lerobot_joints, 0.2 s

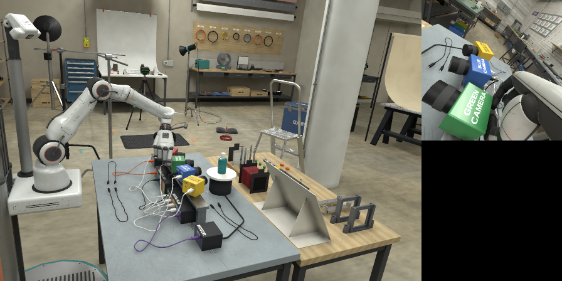R joints -17 35 84 -68 107 100, 623 24 155, -2 -9 -100, -30 -95 9, 1, tips 21 51 155, 27 83 157, 9 64 89, -15 61 79, -32 59 72. Torso joints 509. Base. Camera 189 -1509 836, 38 87 -31, 92 -38 8
{"j1.pos": -17.0, "j2.pos": 35.0, "j3.pos": 83.8, "j4.pos": -68.0, "j5.pos": 107.3, "j6.pos": 99.5, "grip.pos": 1, "thumb_x.pos": 21.3, "thumb_y.pos": 50.9, "thumb_z.pos": 154.6, "index_x.pos": 27.0, "index_y.pos": 82.6, "index_z.pos": 157.3, "middle_x.pos": 9.3, "middle_y.pos": 63.8, "middle_z.pos": 89.0, "ring_x.pos": -14.6, "ring_y.pos": 60.8, "ring_z.pos": 79.2, "little_x.pos": -31.6, "little_y.pos": 58.9, "little_z.pos": 72.0, "t1.pos": 508.9, "forward.pos": 0.0, "left.pos": 0.0, "turn_left.pos": 0.0}

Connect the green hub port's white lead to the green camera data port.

{"j1.pos": -17.1, "j2.pos": 35.0, "j3.pos": 83.7, "j4.pos": -68.1, "j5.pos": 107.4, "j6.pos": 99.3, "grip.pos": 0, "thumb_x.pos": 20.8, "thumb_y.pos": 50.4, "thumb_z.pos": 154.7, "index_x.pos": 26.9, "index_y.pos": 82.6, "index_z.pos": 157.3, "middle_x.pos": 9.3, "middle_y.pos": 63.9, "middle_z.pos": 88.9, "ring_x.pos": -14.8, "ring_y.pos": 61.2, "ring_z.pos": 78.7, "little_x.pos": -31.0, "little_y.pos": 58.9, "little_z.pos": 72.0, "t1.pos": 508.9, "forward.pos": -0.1, "left.pos": 0.0, "turn_left.pos": 0.0}
